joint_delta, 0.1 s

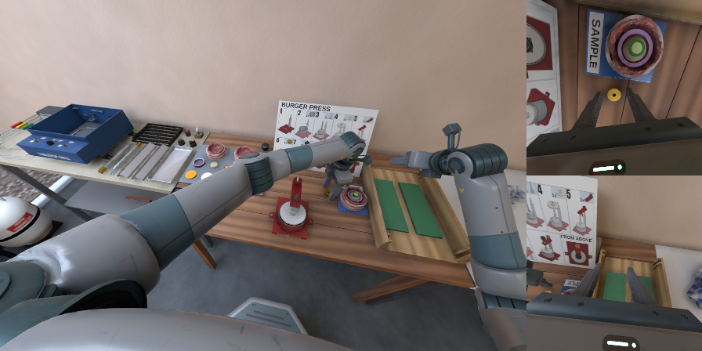R joints 28 39 -9 116 -147 89 22, 692 -396 191, 71 0 -71, -1 -100 0, 60. L joints 65 -14 -72 50 -124 91 -13, 640 -173 20, 0 0 -100, -96 -29 0, 57. Torso joints 804. Base. Camera 133 12 666, 64 13 -76, 20 -98 0

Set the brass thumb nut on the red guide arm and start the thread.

L498499498497499495498500 B500500500
